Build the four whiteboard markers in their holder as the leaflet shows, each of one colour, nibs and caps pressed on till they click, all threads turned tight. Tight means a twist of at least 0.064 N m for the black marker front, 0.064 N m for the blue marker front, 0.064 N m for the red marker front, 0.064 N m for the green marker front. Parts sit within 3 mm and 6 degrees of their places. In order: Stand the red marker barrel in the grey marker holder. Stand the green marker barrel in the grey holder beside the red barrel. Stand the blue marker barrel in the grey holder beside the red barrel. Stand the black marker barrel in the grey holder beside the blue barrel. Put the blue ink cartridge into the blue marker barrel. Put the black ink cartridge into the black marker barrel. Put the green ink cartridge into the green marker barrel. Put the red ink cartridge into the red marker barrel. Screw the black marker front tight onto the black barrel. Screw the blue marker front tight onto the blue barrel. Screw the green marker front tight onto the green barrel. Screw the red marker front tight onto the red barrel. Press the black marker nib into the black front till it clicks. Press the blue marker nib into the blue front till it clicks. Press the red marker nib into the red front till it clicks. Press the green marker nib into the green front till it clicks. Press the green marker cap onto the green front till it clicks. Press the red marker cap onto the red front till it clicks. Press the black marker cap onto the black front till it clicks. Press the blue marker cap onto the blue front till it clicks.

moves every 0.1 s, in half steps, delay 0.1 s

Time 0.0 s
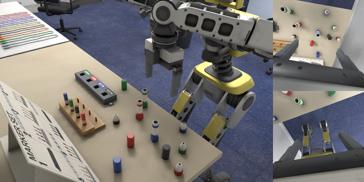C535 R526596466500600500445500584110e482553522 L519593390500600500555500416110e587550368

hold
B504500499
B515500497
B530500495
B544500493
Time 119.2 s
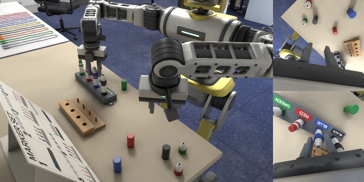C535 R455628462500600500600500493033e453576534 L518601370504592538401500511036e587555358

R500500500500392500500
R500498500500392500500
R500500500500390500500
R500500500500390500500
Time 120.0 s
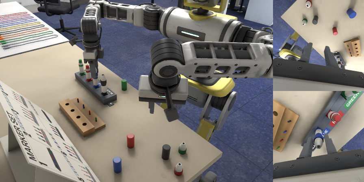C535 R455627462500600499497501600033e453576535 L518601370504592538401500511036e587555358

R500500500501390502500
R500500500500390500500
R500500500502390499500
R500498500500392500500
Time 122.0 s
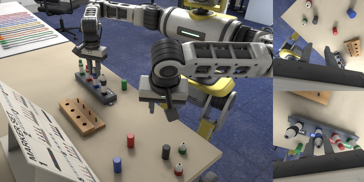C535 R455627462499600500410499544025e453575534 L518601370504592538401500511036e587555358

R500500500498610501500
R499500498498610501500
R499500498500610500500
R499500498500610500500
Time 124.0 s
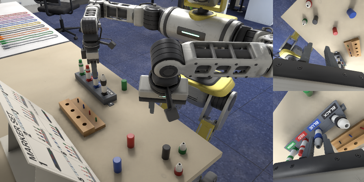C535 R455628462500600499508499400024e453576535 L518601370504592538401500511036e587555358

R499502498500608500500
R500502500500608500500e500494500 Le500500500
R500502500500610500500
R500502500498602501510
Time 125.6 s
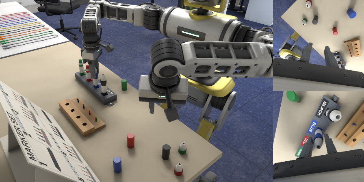C535 R455628462500600500483500402033e453576535 L518601370504592538401500511036e587555358

R500500500500392500500
R500500500500392500500
R500500500500390500500
R500500500500390500500
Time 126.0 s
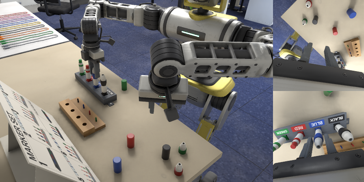C535 R455628462499600500569500428033e453576535 L518601370504592538401500511036e587555358

R500500500500390500500
R500500500501390502500e499494498 Le500500500
R500500500501392502500
R500498500500392500500
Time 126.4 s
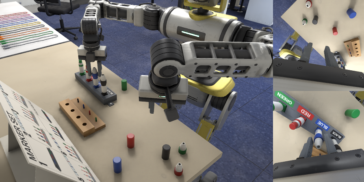C535 R455628462500600500600500493033e453576535 L518601370504592538401500511036e587555358

R500500500502390499500
R500500500500390500500
R500500500500390500500
R498500501500390500500
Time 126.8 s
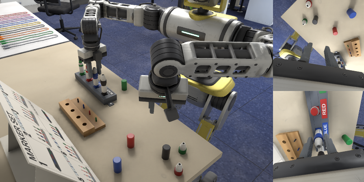C535 R455628462499600500564501576033e453576535 L518601370504592538401500511036e587555358

R499500498500392500500
R500500500500392500500e499494498 Le500500500
R500500500501390502500
R500498500501390502500
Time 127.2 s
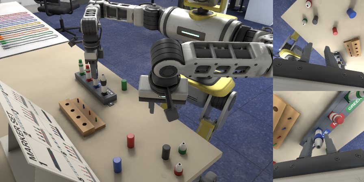C535 R455628462500600499487501599033e453576535 L518601370504592538401500511036e587555358

R500500500502390499500
R500500500502390499500
R500500500500390500500
R500500500500398500500
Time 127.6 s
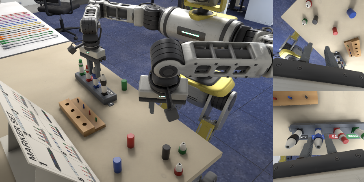C535 R455628462500600500417500556033e453576534 L518601370504592538401500511036e587555358

R500500500500438500500
hold
R500500500500498500500
R500500500500500500486
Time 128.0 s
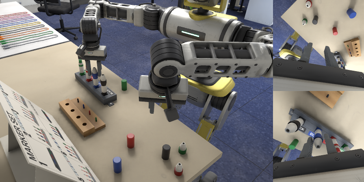C535 R455628462500600500401500511033e453576535 L518601370504592538401500511036e587555358

hold
hold
hold
R500500500500500500494
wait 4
R503500500
hold
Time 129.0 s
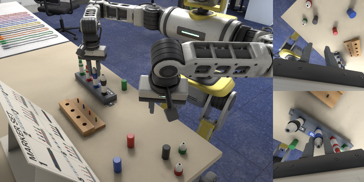C535 R455628462500600500401500511025e453576535 L518601370504592538401500511036e587555358

hold
R500500500500500500500
hold
R500500500500508500500
R500500500500546500500
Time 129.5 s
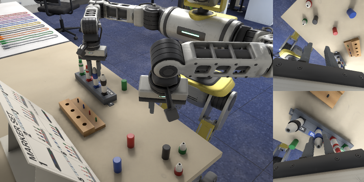C535 R455628462500600500401500512025e453576535 L518601370504592538401500511036e587555358

R500502500500588500500e500494500 Le500500500
R500502500500606500500
R500502500499608498500
R500502500499608498500
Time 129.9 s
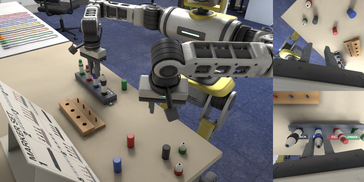C535 R455628462499600500428499569025e453575534 L518601370504592538401500511036e587555358

R500502500499610498500
R500502500500610500500
R500502500498610501500
R500502500498610501500
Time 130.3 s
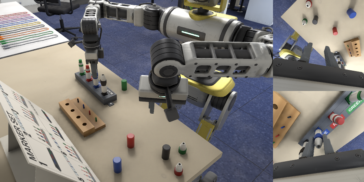C535 R455628462500600500503500600025e453576534 L518601370504592538401500511036e587555358

R500502500498610501500e501494502 Le500500500
R499502498500610500500
R499502498499608498500
R500502500498608501500
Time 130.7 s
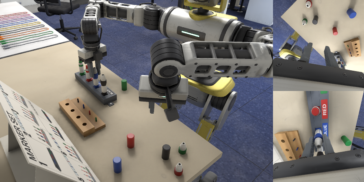C535 R455628462500600500576500565025e453575534 L518601370504592538401500511036e587555358

R500502500498610501500
R500502500498610501500
R500502500500610500500
R499502498500610500500
